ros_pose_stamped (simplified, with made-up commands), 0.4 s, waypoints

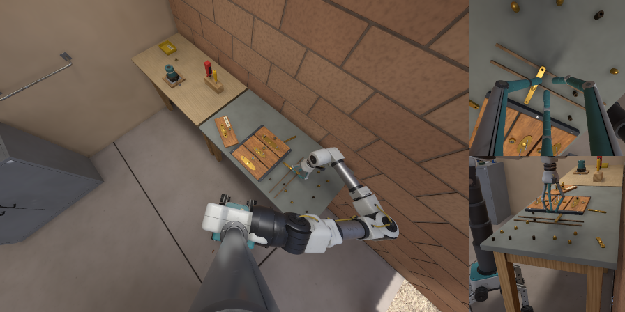R 400 -363 74, 0 1 -100, -82 58 0, 25, tips 0 -19 200, 17 9 200, -17 9 200. Base. Camera 32 1 1124, 35 8 -93, 21 -98 -1
pose: {position: {x: 0.4002, y: -0.3635, z: 0.0744}, orientation: {x: -0.460, y: 0.888, z: 0.003, w: 0.001}}
gripper: {position: 0.0254}
thumb: {thumb_x: 0.0000, thumb_y: -0.0190, thumb_z: 0.1996}
index: {index_x: 0.0167, index_y: 0.0095, index_z: 0.1995}
middle: {middle_x: -0.0166, middle_y: 0.0093, middle_z: 0.1998}
base: {forward: 0.0000, left: 0.0000, turn_left: 0.000}

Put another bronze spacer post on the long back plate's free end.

pose: {position: {x: 0.2671, y: -0.4992, z: 0.0445}, orientation: {x: -0.460, y: 0.888, z: 0.004, w: -0.001}}
gripper: {position: 0.0256}
thumb: {thumb_x: 0.0000, thumb_y: -0.0191, thumb_z: 0.1996}
index: {index_x: 0.0169, index_y: 0.0094, index_z: 0.1995}
middle: {middle_x: -0.0171, middle_y: 0.0092, middle_z: 0.1998}
base: {forward: 0.0001, left: 0.0000, turn_left: 0.000}
